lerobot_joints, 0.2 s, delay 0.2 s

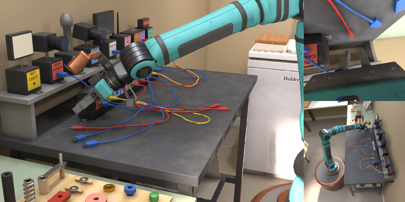R joints -34 8 103 -37 24 46, 772 416 73, 74 21 -63, -27 96 0, 29. Camera 211 1380 463, 31 -89 -32, -94 -33 1
{"j1.pos": -34.1, "j2.pos": 7.9, "j3.pos": 103.1, "j4.pos": -36.9, "j5.pos": 24.0, "j6.pos": 46.3, "grip.pos": 26}

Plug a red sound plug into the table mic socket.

{"j1.pos": -33.5, "j2.pos": 8.5, "j3.pos": 105.0, "j4.pos": -36.4, "j5.pos": 20.3, "j6.pos": 44.5, "grip.pos": 26}
